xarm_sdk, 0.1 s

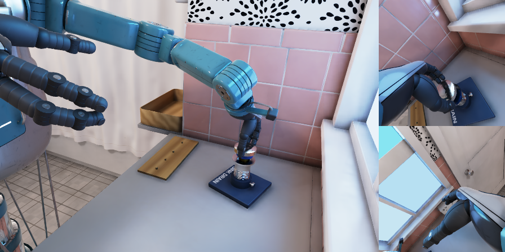R 476 -20 396, 57 75 -33, 67 -66 -34, 96, tips 15 -12 123, 21 106 124, 4 106 125. L 587 377 132, 0 0 -100, -8 -100 0, 59, tips 15 -9 124, 24 -83 125, 7 -83 125. Base. Camera 695 -228 469, -38 82 -43, 90 43 3
right.set_servo_cartesian([476.1, -20.1, 395.5, -133.8, -61.6, 2.9])
right.set_gripper_position(850)
right.move_thumb(15.0, -12.0, 123.1)
right.move_index(21.2, 105.6, 124.2)
right.move_middle(4.1, 106.3, 125.3)
left.set_servo_cartesian([586.6, 376.9, 131.8, 179.8, -0.2, -4.5])
left.set_gripper_position(525)
left.move_thumb(14.6, -8.8, 124.2)
left.move_index(23.6, -83.2, 125.3)
left.move_middle(6.6, -82.9, 125.2)
base.move(0.0, 0.0, 0.0)

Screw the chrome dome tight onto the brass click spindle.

right.set_servo_cartesian([476.3, -20.1, 395.5, -133.7, -61.6, 2.9])
left.set_servo_cartesian([585.1, 377.0, 131.6, 180.0, 0.1, 6.8])
left.set_gripper_position(506)
left.move_thumb(15.7, -11.2, 124.2)
left.move_index(24.1, -82.6, 125.3)
left.move_middle(6.6, -83.1, 125.2)
base.move(-0.1, 0.1, 0.0)
